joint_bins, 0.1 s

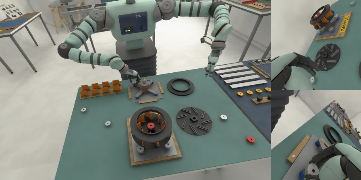R joints 64 55 -81 121 79 -46 9, 352 -60 42, 0 -1 -100, 11 99 -1, 20, tips 14 23 104, 20 55 106, 5 57 105. L joints 55 82 -50 100 104 -57 15, 530 333 172, 0 0 -100, -86 51 0, 48, tips 12 -9 104, 20 -69 105, 5 -69 106. Torso joints 256. Base. Camera 1098 -89 644, -74 3 -67, 13 99 -10

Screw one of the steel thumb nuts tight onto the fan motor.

114 122 139 139 99 94 193 18 128 128 128 128 128 128 128 128 128 128 128 128 128 128 128 128 151 128 128 128 128 128 128 128 128 128 128 128 128 128
